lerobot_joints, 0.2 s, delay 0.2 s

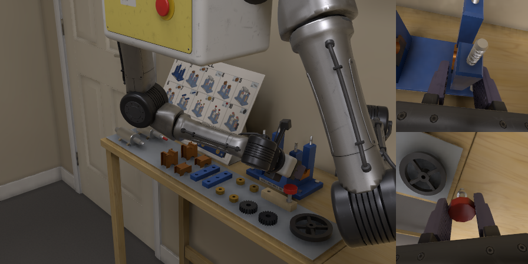R joints -14 33 -21 123 25 -96 4, 273 -261 138, 0 1 -100, 50 -87 0, 34. L joints 5 9 -67 87 -49 -65 -97, 364 -29 76, 84 -1 -55, -2 -100 0, 37. Torso joints 624. Base. Camera -568 -680 668, 61 68 -40, 75 -67 1
{"right_j1.pos": -13.8, "right_j2.pos": 33.4, "right_j3.pos": -20.6, "right_j4.pos": 123.5, "right_j5.pos": 25.0, "right_j6.pos": -95.7, "right_j7.pos": 3.7, "right_grip.pos": 36, "left_j1.pos": 5.2, "left_j2.pos": 8.5, "left_j3.pos": -67.2, "left_j4.pos": 87.2, "left_j5.pos": -49.2, "left_j6.pos": -64.6, "left_j7.pos": -96.5, "left_grip.pos": 39, "t1.pos": 623.9, "forward.pos": 0.0, "left.pos": 0.0, "turn_left.pos": 0.0}

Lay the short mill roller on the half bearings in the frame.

{"right_j1.pos": -13.7, "right_j2.pos": 33.3, "right_j3.pos": -20.6, "right_j4.pos": 123.5, "right_j5.pos": 24.9, "right_j6.pos": -95.7, "right_j7.pos": 3.8, "right_grip.pos": 0, "left_j1.pos": -3.4, "left_j2.pos": 15.0, "left_j3.pos": -66.3, "left_j4.pos": 104.0, "left_j5.pos": -49.5, "left_j6.pos": -73.2, "left_j7.pos": -98.1, "left_grip.pos": 58, "t1.pos": 623.9, "forward.pos": 0.0, "left.pos": 0.0, "turn_left.pos": 0.0}
